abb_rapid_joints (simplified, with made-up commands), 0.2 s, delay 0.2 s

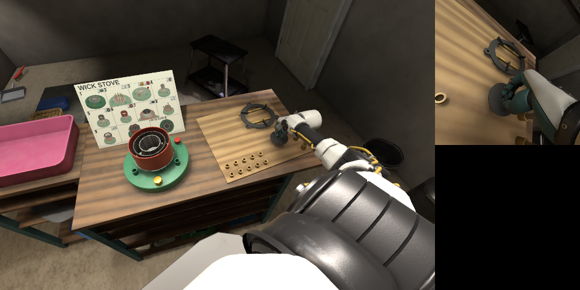R joints -2 52 61 57 -34 0, 353 -673 55, 0 0 -100, 91 -41 0, 5, tips 15 36 124, 24 55 125, 6 58 125, -10 42 56, -22 42 51. Torso joints 459. Base. Head -39 52. Camera 49 -55 775, 49 -38 -79, -62 -78 0
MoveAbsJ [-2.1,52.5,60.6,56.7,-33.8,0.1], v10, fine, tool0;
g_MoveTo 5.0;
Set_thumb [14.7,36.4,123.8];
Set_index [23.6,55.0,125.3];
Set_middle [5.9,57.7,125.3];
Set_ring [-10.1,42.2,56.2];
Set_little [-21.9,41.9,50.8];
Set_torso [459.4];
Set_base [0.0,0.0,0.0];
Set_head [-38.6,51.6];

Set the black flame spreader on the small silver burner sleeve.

MoveAbsJ [1.2,49.1,74.4,49.5,-45.9,1.2], v300, fine, tool0;
g_MoveTo 0.0;
Set_thumb [15.8,46.2,120.7];
Set_index [23.1,50.4,123.9];
Set_middle [5.9,52.6,122.9];
Set_ring [-10.5,41.7,56.7];
Set_little [-21.2,41.1,51.5];
Set_base [-0.1,0.2,0.0];
